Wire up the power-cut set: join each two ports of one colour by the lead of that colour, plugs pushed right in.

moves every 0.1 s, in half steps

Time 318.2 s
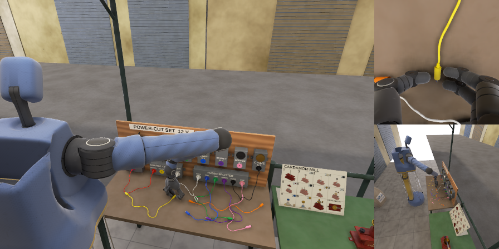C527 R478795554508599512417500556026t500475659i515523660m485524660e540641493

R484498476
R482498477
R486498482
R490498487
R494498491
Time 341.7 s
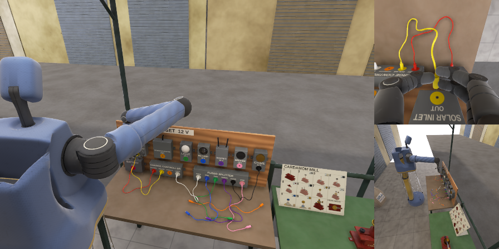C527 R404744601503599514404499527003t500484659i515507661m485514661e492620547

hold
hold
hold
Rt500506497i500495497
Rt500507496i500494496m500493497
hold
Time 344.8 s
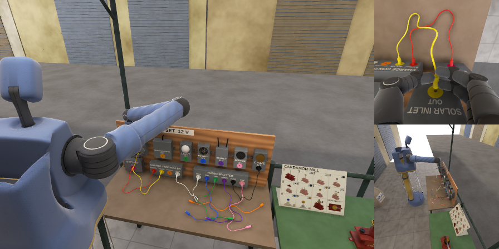C527 R405745608503599512403500525003t500484659i515506661m485513661e490621549

R501496508e495498504
R501498508e498500501
R501500508t500508496i500494497m500493496
R497498499t500509495i500492496m500492496
Rt500510494i500491495m500490495
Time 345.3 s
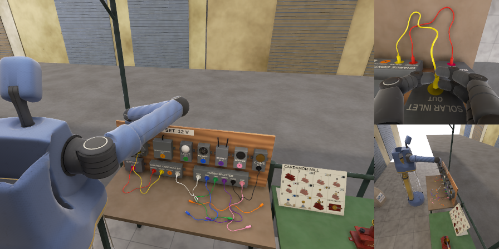C527 R405745610503599512403500525003t500485659i515506661m485513661e489620549

Rt500511494
R499496496
hold
hold
hold
R497496497t500514491i500489493m500487493
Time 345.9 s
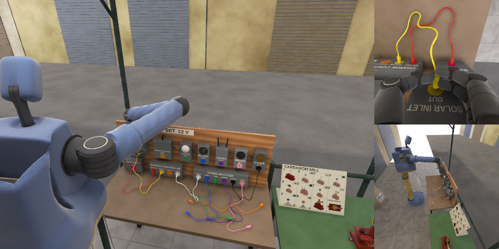C527 R405745610503599512403500525002t500485659i515506661m485513661e489620549

R497496499t500516490i500488492m500486492
R498496501i500487492m500485492
R497496503499500498500
R499498507
R500498511500500500500t500517489i500487492
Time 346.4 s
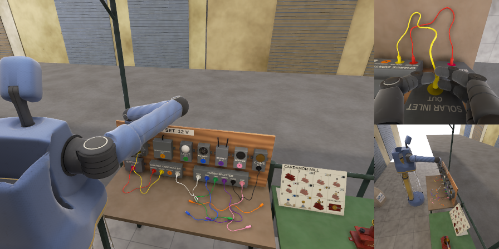C527 R405745610503599511403500525002t500485660i515505661m485513661e488620550

R501496513
R501496514
R501496514
R502496516
R502496521
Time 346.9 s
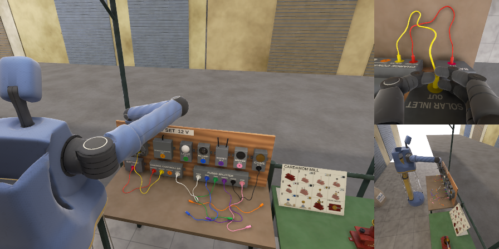C527 R406745611503599511403500525001t500485660i515505661m485513662e488620550

R497498499
hold
hold
hold
hold
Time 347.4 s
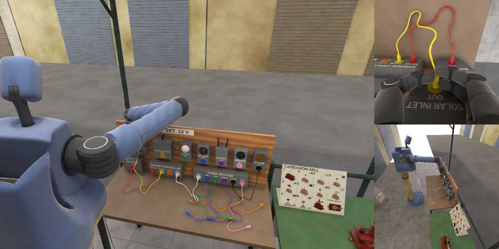C527 R406745611503599511403500525001t500485660i515505661m485513662e488620550

hold
R497496497
hold
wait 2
Rm500485491
Rt500511492i500494494m500490493
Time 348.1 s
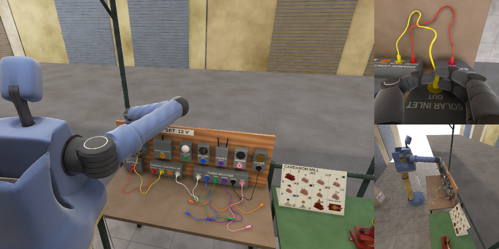C527 R406745611503599511403500525001t500485660i515505661m485513662e489620550

Rt500501497i500506498m500500497
Rt500494499i500514500m500507498
Rt500492500i500514500m500508499
Ri500511500
Rt500497500i500505500m500503500
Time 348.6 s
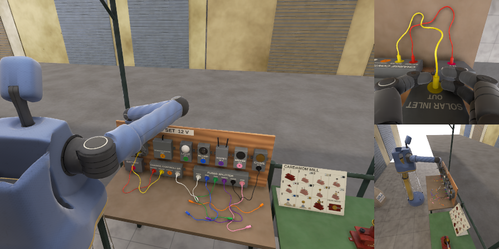C527 R406745611503599512403500525020t500478659i515520660m485521660e489620550

hold
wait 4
R499494496
R499476492
R502460484500496500500
R526466468500488500500
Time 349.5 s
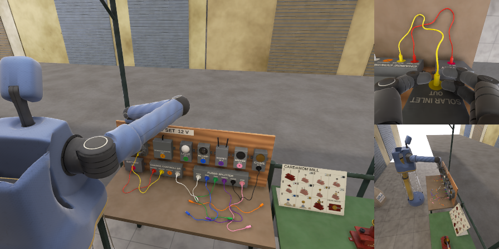C527 R406741610503599512403500524021t500478658i515521660m485521660e490618549

R556484452500478500500
R583502437500470500500e587494437
R596514432500464500500e595498425
R599520430498462501500e598506416
R599522430498462501500t500499500m500501500e594506411
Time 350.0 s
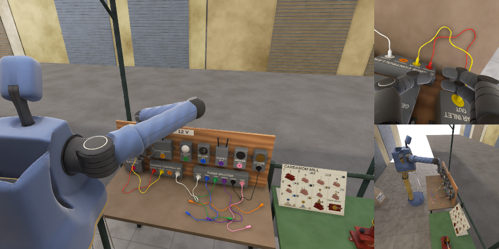C527 R428742594499599513400500496021t500478658i515521660m485521660e513616531

R599522430500462500500
R598518433500462500500i500501500
R599520430500462500500
R599520430500462500500t500499500i500502500m500501500e574508393
R599520430499462498500e565504394
